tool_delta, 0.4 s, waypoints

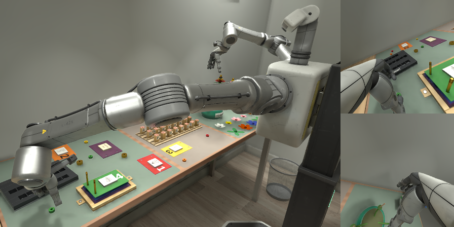R 290 251 1464, 0 100 0, -31 -1 95, 104, tips 9 -10 133, 25 112 135, 7 113 135, -11 113 131. L -338 516 577, 16 97 18, 72 1 -69, 30, tips 14 -18 122, 16 -83 124, 7 -47 80, -11 -44 71. Base. Camera 569, 2 36 93, 100 -5 0

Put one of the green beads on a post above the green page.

R500500500500500500500 L466499515499500498501t500500500i500499499m500500500r500500500 B500500500
